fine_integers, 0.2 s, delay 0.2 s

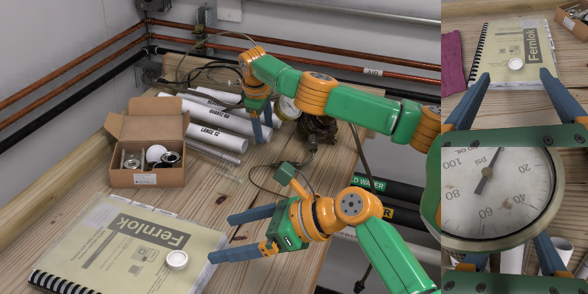R 236 -565 972, -24 -17 -96, 69 67 -29, 50. L 479 -139 1063, 67 -52 -53, -61 -79 0, 80. Camera 653 385 1611, -25 -79 -56, -95 30 0
23571,-56501,97178,-11627,-27291,3793,4984,47921,-13949,106266,23732,-8118,13080,7965

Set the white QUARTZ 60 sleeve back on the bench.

25738,-54859,101135,-11626,-27293,3793,5584,47912,-13925,106272,23733,-8111,13055,7957
